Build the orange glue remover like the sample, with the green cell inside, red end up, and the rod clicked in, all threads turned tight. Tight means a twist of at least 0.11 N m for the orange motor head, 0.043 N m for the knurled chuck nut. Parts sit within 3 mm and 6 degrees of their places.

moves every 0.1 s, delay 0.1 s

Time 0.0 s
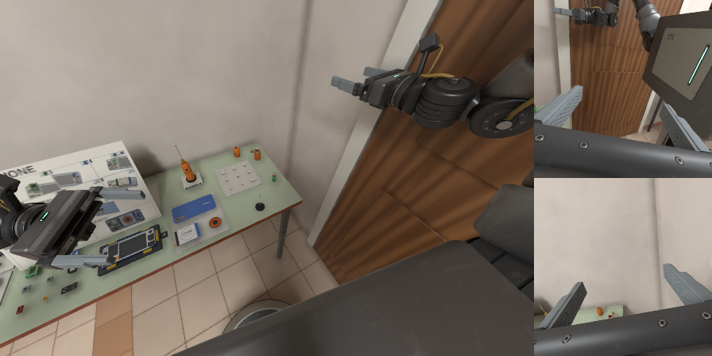C549 R555545380449507586586498551110e594482308 L440574287600507504504504400110e352592223

hold
R500498500 L500498500
R500493500e500493500 L500493500e500493500
R500487500e501487501 L500487500e500486500
R500481499e500481500 L500481499e500481500
R500476499e497476497 L500476499e500479501
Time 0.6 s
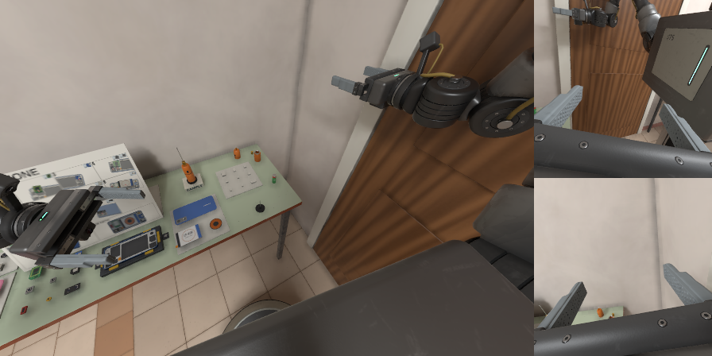C549 R555545380449507586586497551110e594483308 L440574287600507504504504400110e352593223

R500474500e496474496 L500474500e500478501
R500477500e498477499 L500477500e500479501
R500479500e500479500 L500479500e500479500
R501480500e501480501 L500480500e500479500
R501478500e500478500 L501478500e500478500
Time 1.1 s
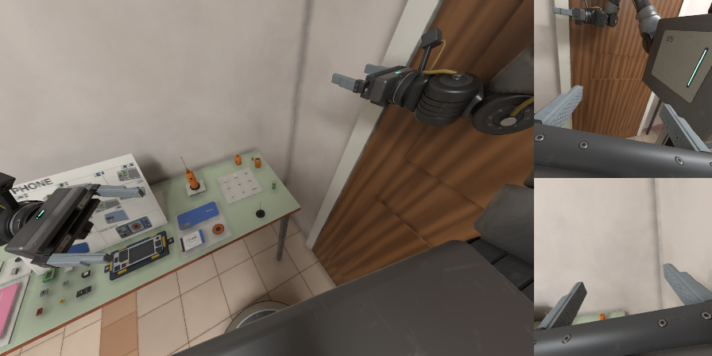C549 R555544380449507586586497551110e593482307 L440573287600507504504504400110e352593224

R500478500e500478500 L501478500e500478500
R500479500e501479500 L500479500e500478500
R500479500e500480500 L499479500e500479500
R500479500e500479500 L500479500e500480500
R500480500e501480501 L500481500e500480499
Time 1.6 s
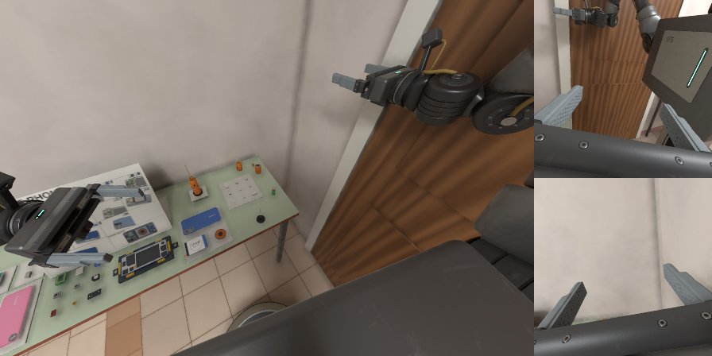C549 R555544380449507586586498551110e593480307 L440572287600507504504504400110e352592224

R500480500e501480501 L500480500e500479499
R500481500e502481502 L500481500e500479499
R500486500e505485505 L500485499e500481498
R500493500e504492504 L500493500e500489498
hold
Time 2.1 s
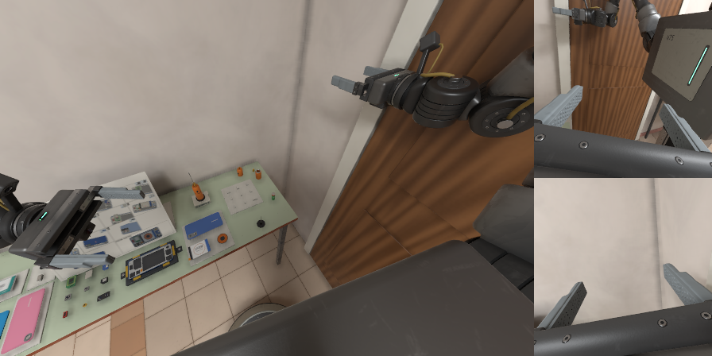C549 R555546380449507586586497551110e594482309 L440575287600507504504504400110e352592223

R500500500
hold
L500499499
hold
B502500505
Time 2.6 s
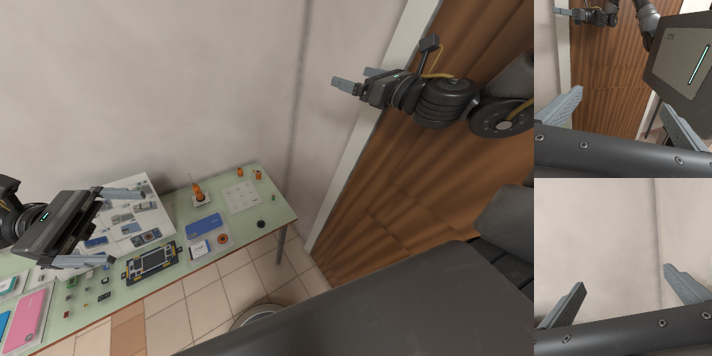C549 R555546380449507586586498551110e594482308 L440574287600507504504504400110e352592223

B508500518
R499500501 B516501536
R496501503 L497501502 B523501552
R493501505 B528501561
L496501502 B530502565
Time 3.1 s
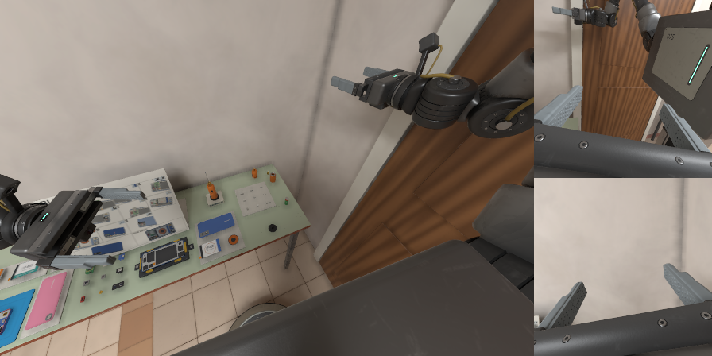C549 R555546380449507586586498551110e594482308 L440574287600507504504504400110e351592223

B530502566
B526501557
B520501544
R503499497 B513501530
B506500514
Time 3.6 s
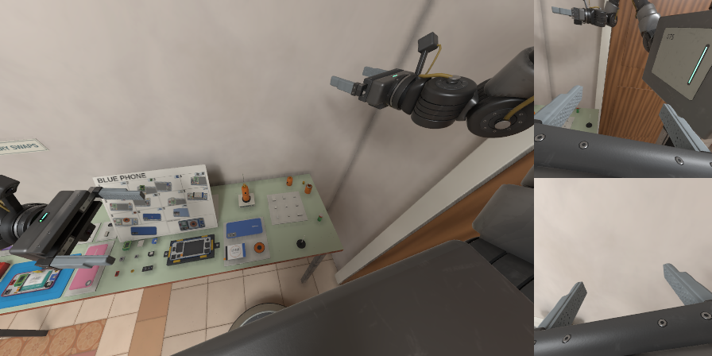C549 R555546380449507586586497551110e596482306 L440575286600507504504504400110e352592223

R504499497 L503498499 B502500503
R504499497 B501500501
B501500504
B502500506
B503500508
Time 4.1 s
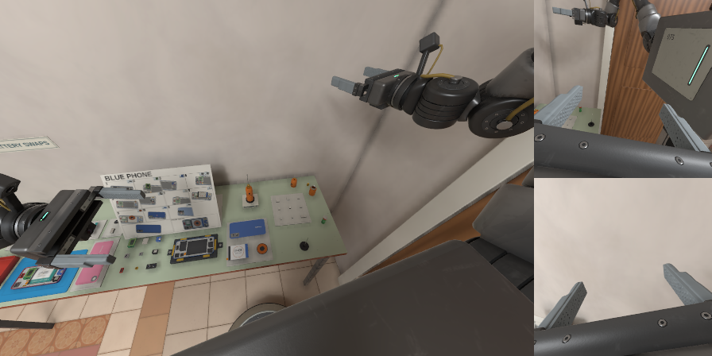C549 R555545380449507586586498551110e594482308 L440574287600507504504504400110e351592224

B505500509
B505500511
B505500512
B506500513
L500500499 B507500514
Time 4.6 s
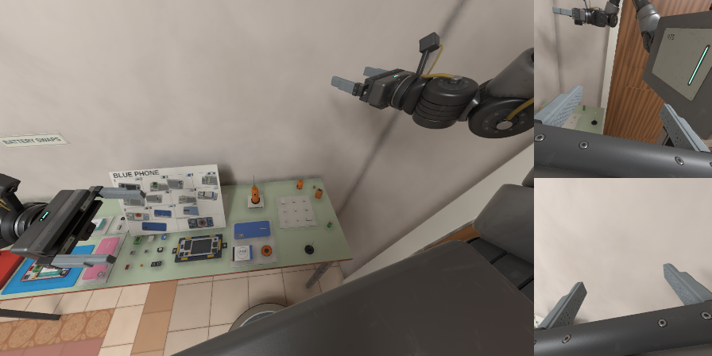C549 R555545380449507586586498551110e594482308 L440574287600507504504504400110e351592223

B507500515
B507500516
B507500517
B507500517
B508500517
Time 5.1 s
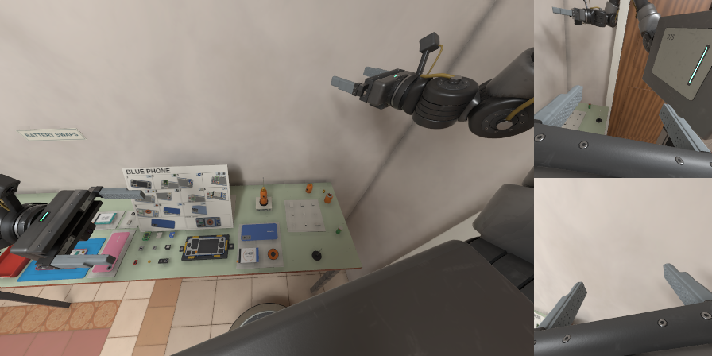C549 R555545380449507586586498551110e595482307 L440574287600507504504504400110e352592224

B508500518
B508500518
B508500518
B508500517
B508500517
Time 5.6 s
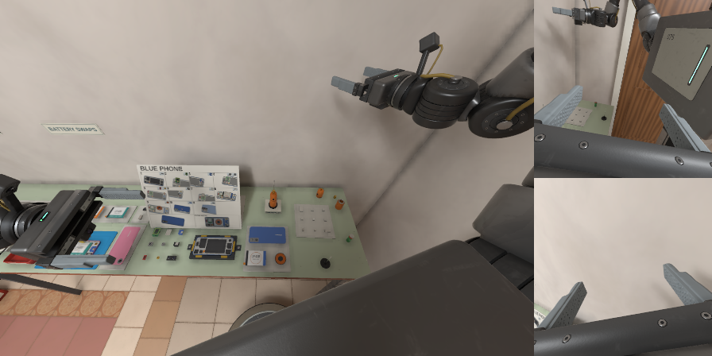C549 R555545380449507586586498551110e594482308 L440574287600507504504504400110e352592223

B507500516
B507500515
B506500514
B506500513
B505500512
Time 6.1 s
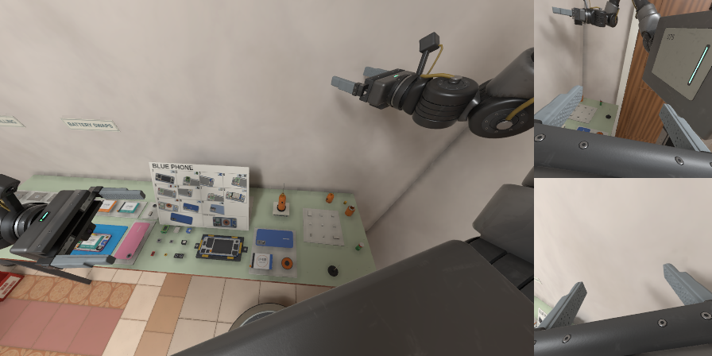C549 R555546380449507586586498551110e595482307 L440574287600507504504504400110e352592223

B505500511
B504500509
B504500507
B503500506
B502500505
